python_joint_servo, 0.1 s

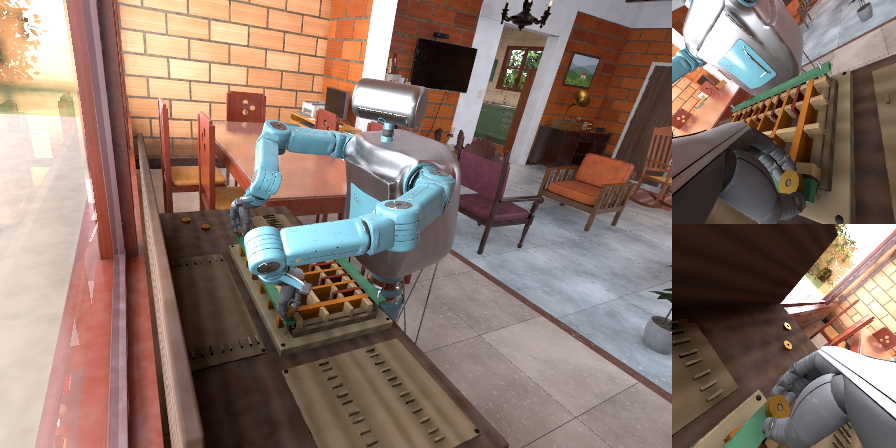R joints 110 3 -106 79 81 -108 148, 546 -73 70, 0 0 -100, 26 -97 0, 23, tips 15 28 124, 24 65 125, 6 66 125. L joints 103 40 -99 48 127 -105 -125, 545 339 70, 1 -2 -100, 70 71 0, 23, tips 16 -28 124, 25 -66 126, 7 -66 125. Torso joints 204. Base. Camera 815 962 586, -46 -79 -40, -88 45 13
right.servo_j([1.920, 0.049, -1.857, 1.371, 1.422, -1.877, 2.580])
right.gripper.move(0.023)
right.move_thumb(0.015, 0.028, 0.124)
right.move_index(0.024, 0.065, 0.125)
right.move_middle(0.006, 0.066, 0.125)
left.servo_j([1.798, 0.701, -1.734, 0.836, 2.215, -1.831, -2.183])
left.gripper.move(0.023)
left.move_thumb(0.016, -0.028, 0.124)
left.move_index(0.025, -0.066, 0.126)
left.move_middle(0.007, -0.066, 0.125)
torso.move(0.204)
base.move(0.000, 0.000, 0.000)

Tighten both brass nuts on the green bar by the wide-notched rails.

right.servo_j([1.931, 0.016, -1.887, 1.308, 1.485, -1.885, 2.639])
right.gripper.move(0.008)
right.move_thumb(0.017, 0.036, 0.122)
right.move_index(0.023, 0.058, 0.123)
right.move_middle(0.006, 0.062, 0.124)
left.servo_j([1.801, 0.655, -1.746, 0.792, 2.178, -1.887, -2.272])
left.gripper.move(0.008)
left.move_thumb(0.013, -0.037, 0.122)
left.move_index(0.024, -0.061, 0.124)
left.move_middle(0.007, -0.061, 0.124)
